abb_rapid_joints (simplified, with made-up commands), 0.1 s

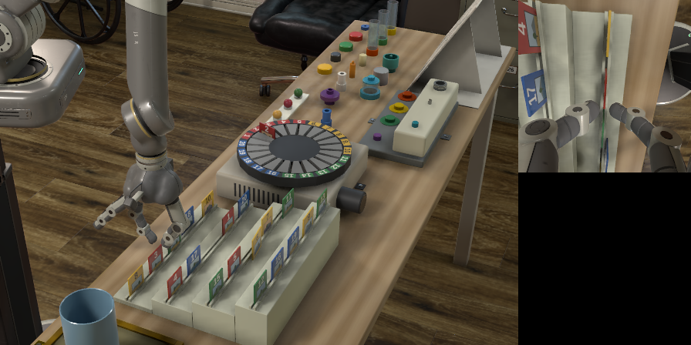R joints 6 41 -28 133 -112 -24 -61, 377 -203 88, 0 0 -100, -93 37 0, 12, tips 0 -19 176, 30 124 157, 0 16 178, -30 125 157. Torso joints 940. Base. Camera 678 -1537 1104, -6 84 -54, 100 7 0
MoveAbsJ [5.9,40.9,-28.2,132.6,-111.7,-23.6,-61.2], v10, fine, tool0;
g_MoveTo 12.0;
Set_thumb [0.0,-18.9,176.1];
Set_index [30.3,124.5,156.9];
Set_middle [0.0,16.4,178.2];
Set_ring [-30.3,124.5,156.8];
Set_torso [940.4];
Set_base [0.0,0.0,0.0];

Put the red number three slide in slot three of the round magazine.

MoveAbsJ [7.1,42.0,-26.5,132.2,-110.1,-22.3,-63.1], v80, fine, tool0;
g_MoveTo 11.9;
Set_thumb [0.0,-19.1,176.0];
Set_index [30.3,124.6,156.8];
Set_middle [0.0,16.2,178.1];
Set_ring [-30.3,124.6,156.7];
Set_base [-0.1,0.0,0.0];
